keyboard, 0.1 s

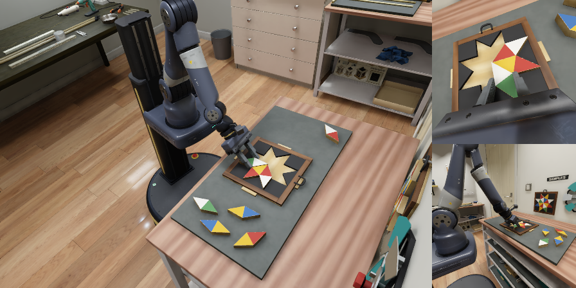R 53 798 728, 53 75 -40, -61 1 -80, 40. Base. Camera 845, -7 69 72, 99 10 0

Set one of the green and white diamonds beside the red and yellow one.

> f1 x10
